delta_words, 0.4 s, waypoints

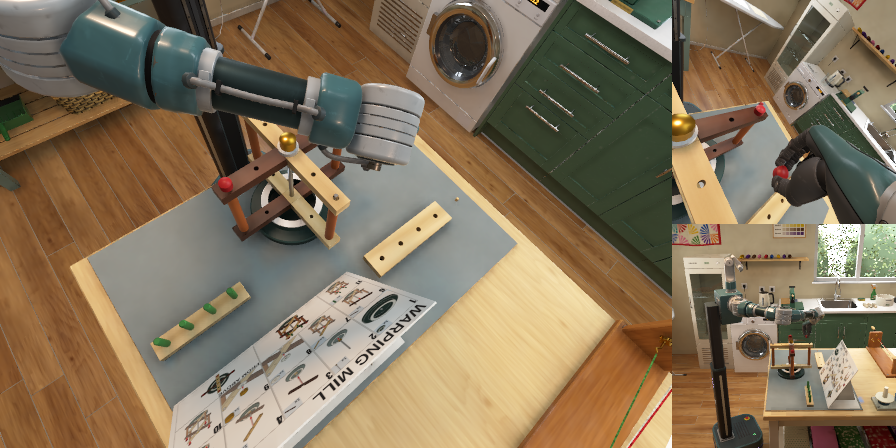R 99 457 338, 1 100 0, 36 0 93, 13, tips 15 32 124, 21 59 126, 3 62 125, -12 54 122, -28 55 109. Base. Camera 726, 8 91 41, 100 -9 0

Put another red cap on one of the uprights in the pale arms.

R left 52 up 39 near 53 tipaway 0 close 13t501514495i499491497m500495498r500500500l500500500 B500500500
